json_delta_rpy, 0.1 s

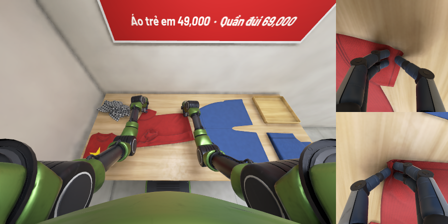R 634 -151 816, 2 0 -100, -95 -30 -1, 4, tips 0 -11 143, 12 11 144, -12 10 144. L 676 202 817, 1 0 -100, 97 -24 0, 10, tips 0 14 144, 12 -13 146, -12 -13 146. Base. Head 0 57. Camera 102 0 1678, 54 0 -84, 0 -100 0

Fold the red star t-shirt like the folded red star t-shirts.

{"right": {"grip": 0.00, "thumb": {"thumb_x": 0.0, "thumb_y": 5.6, "thumb_z": -4.1}, "index": {"index_x": 0.0, "index_y": -5.1, "index_z": -2.6}, "middle": {"middle_x": 0.0, "middle_y": -4.7, "middle_z": -2.6}}, "left": {"grip": 0.00, "thumb": {"thumb_x": 0.0, "thumb_y": -6.7, "thumb_z": -3.3}, "index": {"index_x": 0.0, "index_y": 5.6, "index_z": -2.2}, "middle": {"middle_x": 0.0, "middle_y": 5.6, "middle_z": -2.2}}}
